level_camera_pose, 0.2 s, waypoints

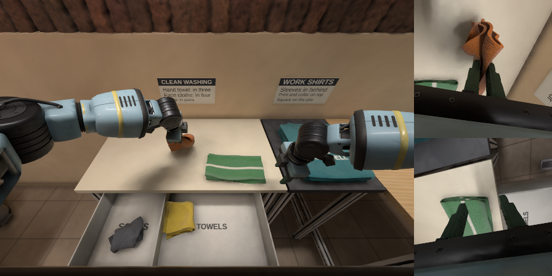R 269 488 325, 0 98 18, 0 18 -98, 55. L -117 463 489, 1 90 44, -1 -44 90, 12. Base. Head 0 44. Camera 1411, 0 69 72, 100 0 0
R567622331500598518500518402055 L471616372501590544499456590012 B500500500 E500500

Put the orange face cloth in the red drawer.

L472615357501590544500456590007
